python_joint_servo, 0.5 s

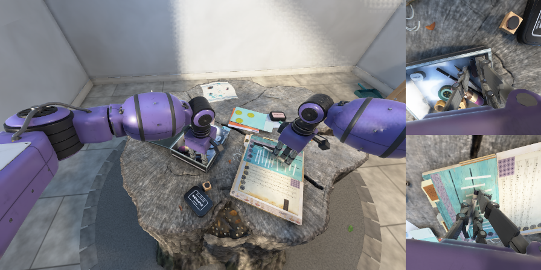R joints 58 82 -31 104 76 -79 0, 559 -360 588, -1 0 -100, -58 82 0, 11. L joints 106 41 -77 92 73 -81 130, 594 -36 577, 0 0 -100, -81 59 0, 20. Torso joints 204. Head -6 49. Camera 244 -8 1122, 66 -7 -75, -10 -99 0
right.servo_j([1.017, 1.438, -0.548, 1.815, 1.330, -1.383, -0.001])
right.gripper.move(0.011)
left.servo_j([1.853, 0.724, -1.346, 1.612, 1.273, -1.413, 2.270])
left.gripper.move(0.020)
torso.move(0.204)
head.move(-0.100, 0.851)

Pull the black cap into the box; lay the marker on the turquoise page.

right.servo_j([1.015, 1.433, -0.551, 1.809, 1.325, -1.378, -0.004])
right.gripper.move(0.022)
left.servo_j([1.854, 0.723, -1.346, 1.611, 1.274, -1.413, 2.269])
head.move(-0.102, 0.852)
